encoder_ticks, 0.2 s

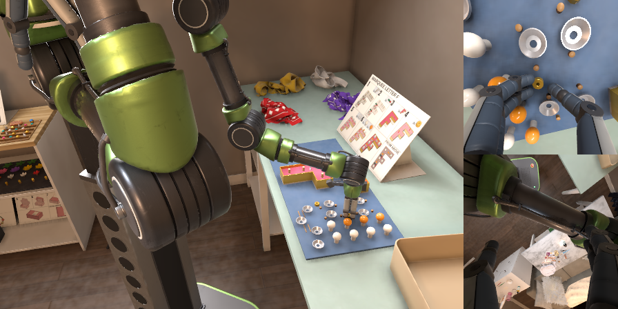R joints 29 79 128 20 115 -14, 234 -343 1600, 0 0 -100, 100 0 0, 126, tips 0 -75 146, 12 74 147, -12 74 147. L joints 9 9 68 -40 -78 -84, 490 354 831, 0 -2 -100, -12 99 -2, 20, tips 0 19 145, 12 -18 147, -12 -18 147. Torso joints 791. Base. Camera 624 -626 1736, -42 71 -56, 89 45 -9
2376,2952,3503,2275,3355,1887,126,0,-75,146,12,74,147,-12,74,147,2154,2151,2824,1596,1155,1093,20,0,19,145,12,-18,147,-12,-18,147,791,0,0,2048

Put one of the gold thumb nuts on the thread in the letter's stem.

2376,2952,3503,2276,3355,1887,126,0,-75,146,12,74,147,-12,74,147,2154,2154,2805,1593,1169,1103,20,0,19,145,12,-18,147,-12,-18,147,791,0,0,2048
